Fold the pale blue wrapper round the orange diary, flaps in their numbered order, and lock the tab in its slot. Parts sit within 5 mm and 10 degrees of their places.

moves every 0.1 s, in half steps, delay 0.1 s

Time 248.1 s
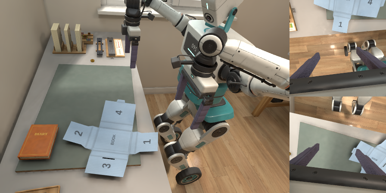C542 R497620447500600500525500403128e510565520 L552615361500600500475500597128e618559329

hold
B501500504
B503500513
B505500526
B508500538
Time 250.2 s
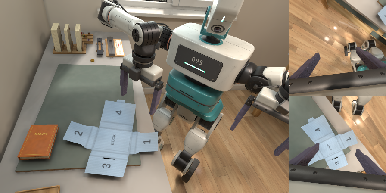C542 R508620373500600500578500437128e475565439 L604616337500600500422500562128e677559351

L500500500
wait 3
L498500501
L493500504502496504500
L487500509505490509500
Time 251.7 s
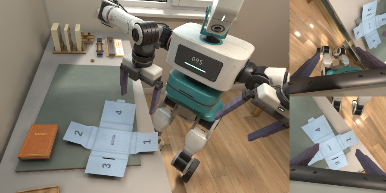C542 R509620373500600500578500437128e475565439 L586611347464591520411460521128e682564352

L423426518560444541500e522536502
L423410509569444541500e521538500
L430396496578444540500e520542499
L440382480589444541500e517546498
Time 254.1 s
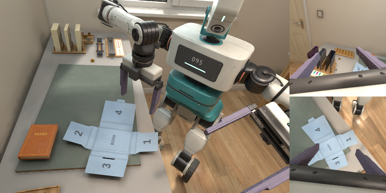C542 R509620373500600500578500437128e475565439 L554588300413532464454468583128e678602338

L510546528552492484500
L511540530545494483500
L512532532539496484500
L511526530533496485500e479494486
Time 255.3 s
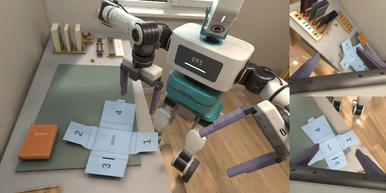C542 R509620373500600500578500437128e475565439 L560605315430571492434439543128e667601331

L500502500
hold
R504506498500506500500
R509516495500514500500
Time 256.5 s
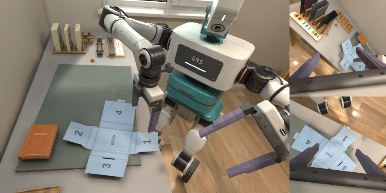C542 R516636368500600501543501410128e477569433 L560605315430571492434439543128e668601331

R519552488499534498500
R519554488499534498500
R520556487500534500500e514514479
R519556485500534500500e514514479
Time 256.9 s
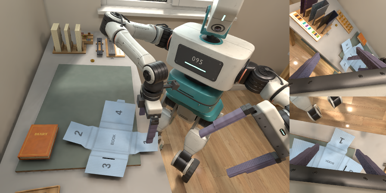C542 R520648366500600500517500402128e479573428 L560605315430571492434439543128e668601331

R516544487500530500500
R511532492500522500500
R507520496498512501500
hold
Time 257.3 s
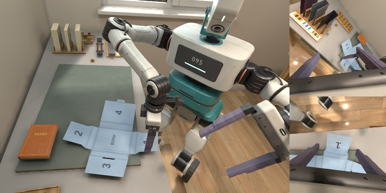C542 R523658363500600501495501400128e482576424 L560604315430571492434439543128e667601331

R500500500499500498500
hold
R500502500
R500522500
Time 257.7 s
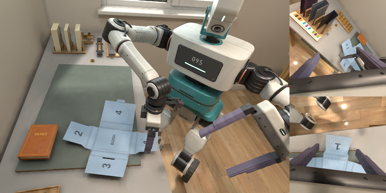C542 R524659363500600500493500400128e482576424 L560605315430571492434439543128e667601331

R500550500
R500554500
R500544500500500500494
R500528500
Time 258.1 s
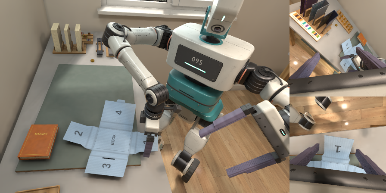C542 R523667363500600500493500400128e481581422 L560605315430571492434439543128e667601331

R500514500500500500465
R500506500
hold
hold
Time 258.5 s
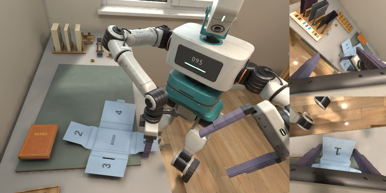C542 R523671363500600500493500400096e481583422 L560605315430571492434439543128e667601331

hold
R490500498500510500500
R476500497500526500500
R455500496500544500500
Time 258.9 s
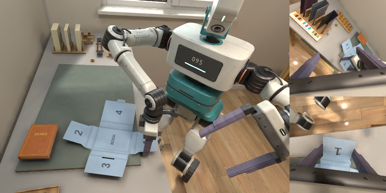C542 R523671363500600500490500400094e481583422 L560605315430571492434439543128e667601331

R437500497500558500500
R422500498500564500500e478492527
R413500503500564500500
R410498509500562500500
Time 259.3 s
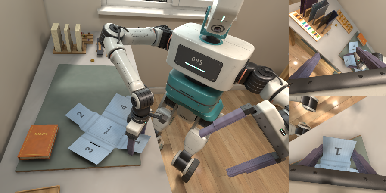C542 R510671362500600500452500413094e477582427 L560604315430571492434439543128e667601331

R410500514500558500500
R409500516501554502500
R409500521501552502500
R409500525500550500500
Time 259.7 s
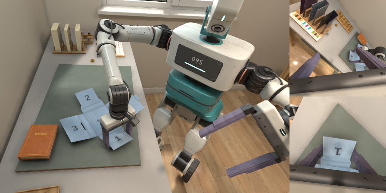C542 R490671365501600500418501443094e471582435 L560605315430571492434439543128e667601331

R414500530500546500500
R429500528500536500500
R448500521499526503514e492492523
R472500510501516502500e498492513
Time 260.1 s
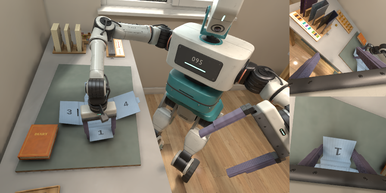C542 R471671371501600500403501474094e466583444 L560605315430571492434439543128e667601331

R490500503
hold
hold
hold
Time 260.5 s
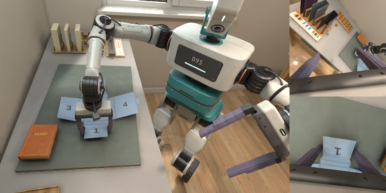C542 R468671373501600500402501481108e466583445 L560605315430571492434439543128e667601331

R500498500498500501507
R500482500
R500460500500500500513
R489436497497500499500
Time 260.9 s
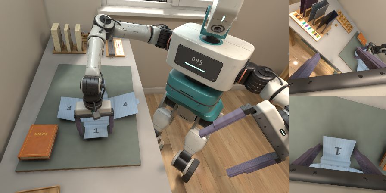C542 R468670373500600499402500481115e466582446 L560605315430571492434439543128e667601331

R472422494493500499500
R446434488485502497500
R420456481474504493500
R406476480469504493500
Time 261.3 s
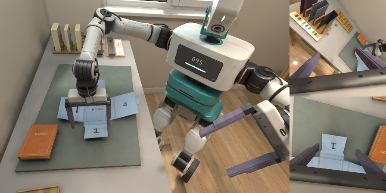C542 R461655371501600493402500482128e465577450 L560604315430571492434439543128e667601331

R403484479468506494500
R402492477468506494500
R400502478469504496500
R400512478467504497500
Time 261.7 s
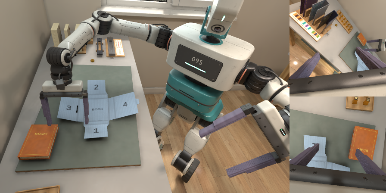C542 R440651367505595469401501485128e462583458 L560605315430571492434439543128e667601331

R405516478467506497500
R420516481474506498500
R442512485481504499500
R468508490488502499500
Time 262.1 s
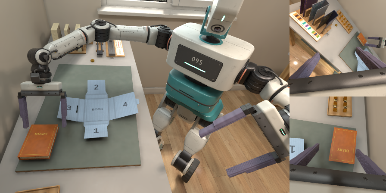C542 R420654363506586449401501489128e461593457 L560604315430571492434439543128e667601331

hold
R499500498
hold
R500502500
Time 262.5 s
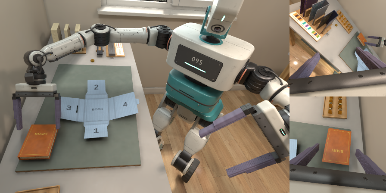C542 R415655362507583444401501489128e461596455 L560605315430571492434439543128e667601331

R501522488501500502500
R503548471
R505552466
R503538476
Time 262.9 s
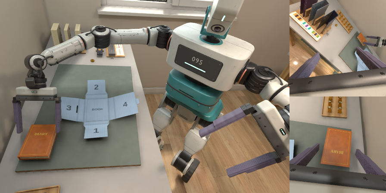C542 R416660359506583445401500489128e462598452 L560604315430571492434439543128e667601331

R501518488499502503500
R500506496
R500502500500500500500
R500500500500500500472
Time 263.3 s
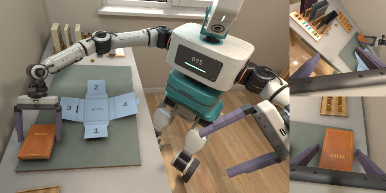C542 R416665355505583444401499490128e463601448 L560604315430571492434439543128e667601331

R500500500
hold
hold
hold
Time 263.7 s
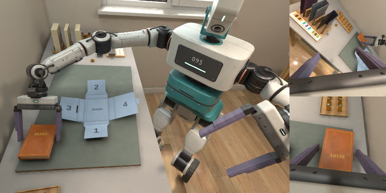C542 R416665355505583444401499490123e463601448 L560605315430571492434439543128e667601331

hold
R500498500
R499482503
R499456507
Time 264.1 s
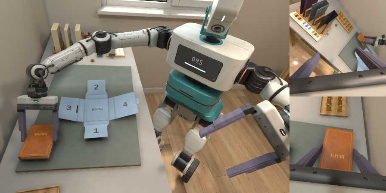C542 R416665355505583444401499490103e463601448 L560605315430571492434439543128e667601331

R505426518e488458533
R515410528e485446553
R532434549500498500500e483454584
R553474567499496498500e483472606
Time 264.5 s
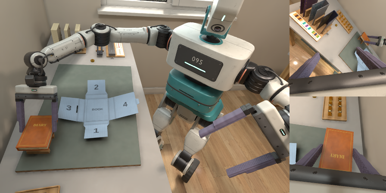C542 R417651359504583445400499490103e461593455 L560604315430571492434439543128e668601331

R563500577499496498500e490492618
R571510580499496498500e498500612
R574514581499494498500
R575520583
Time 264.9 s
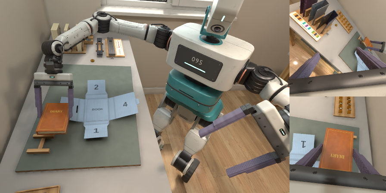C542 R430649375506583444401499488103e459589480 L560604315430571492434439543128e667602331

R572518582500496500500
R572520582500494500500
R572522582501494497500
R570524581501494497500
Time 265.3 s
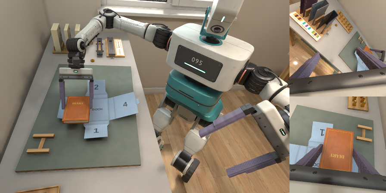C542 R447654393507583444401498485103e464593502 L560604315430571492434439543128e667602331

R561520569
R549514554
R528510533502498499500
R509504513
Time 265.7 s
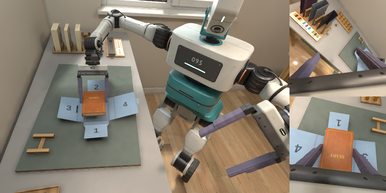C542 R461658407509583445402499482103e472599518 L560604315430571492434439543128e667602331

R501500502
hold
hold
R500518500
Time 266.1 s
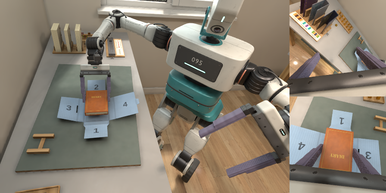C542 R462659409510583445402499482103e473599519 L560605315430571492434439543128e667602331

R502546499
R503552501
R501534502498500501516
R500516500
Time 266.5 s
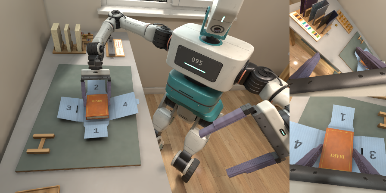C542 R462667409510583445402500482103e472600518 L560605315430571492434439543128e667602331

R500506500
hold
R499500503502500499503
R498490505501502497500
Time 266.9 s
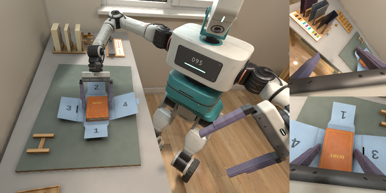C542 R462669409509583445402499482119e472600518 L560605315430571492434439543128e667602331

R498472510498506492506 L500500500500500500460
R501456520499510485500 L496506514502504499460
R508442528499516480500 L487518532504510498460
R512448523499520476500 L475534556504518495460
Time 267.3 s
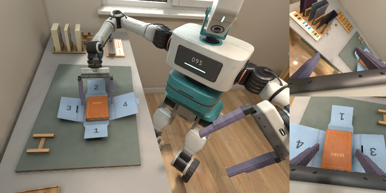C542 R462663411512582444401505486128e474600521 L560605316430571494434439543116e667602330

R516468514498520474500 L468546580506526495460
R517484507499520473500 L463554592510530493460e476514488
R521488505499522471500 L461556593511530494460
R522490504497522472500e516510514 L461554593511530494460
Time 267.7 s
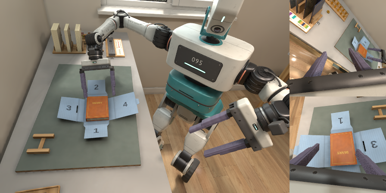C542 R465655415518578440403524501128e478601526 L554615332433574509440439552065e662605328

R525492505498520474500e516512517 L463556592510530493460
R527490504498520474500e518512518 L463554592508530494474
R528490506499522471500 L463554592509530495500
R527488504498522474500 L464552591511530494500
